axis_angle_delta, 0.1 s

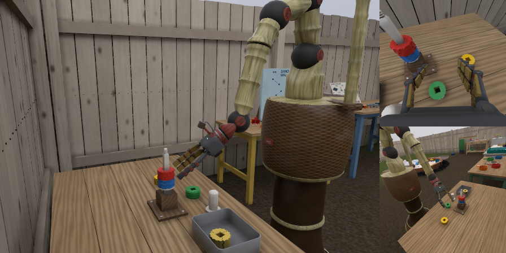R 651 92 96, 76 -16 -63, -21 -98 -1, 84. Camera 937 979 474, -33 -92 -22, -94 34 0

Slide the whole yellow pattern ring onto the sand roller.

position: 0.2 -5.3 -1.6; rotation: -0.02 0.02 -1.00 3.5
